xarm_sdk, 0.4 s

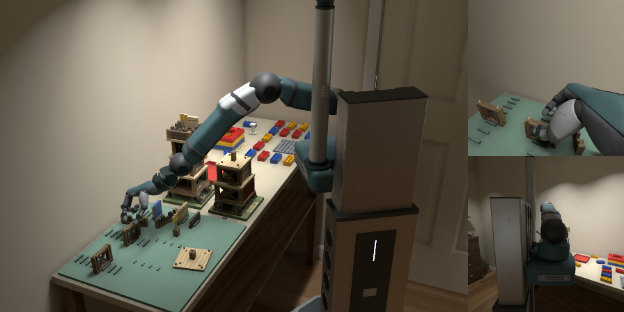R -38 767 87, -50 36 -79, 56 83 2, 13, tips 15 27 125, 15 67 126, 7 44 74. Base. Camera -1367 586 931, 89 -10 -44, -13 -99 -3
arm.set_servo_cartesian([-37.8, 767.2, 87.2, 178.5, -37.8, 147.0])
arm.set_gripper_position(114)
arm.move_thumb(15.4, 27.3, 124.6)
arm.move_index(15.4, 66.8, 125.8)
arm.move_middle(6.6, 43.5, 73.8)
base.move(0.0, 0.0, 0.0)

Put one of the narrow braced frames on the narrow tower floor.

arm.set_servo_cartesian([-37.9, 766.5, 70.6, 178.5, -37.8, 146.9])
arm.set_gripper_position(112)
arm.move_thumb(15.3, 27.4, 124.6)
arm.move_index(14.8, 67.1, 125.9)
arm.move_middle(6.6, 43.6, 73.9)
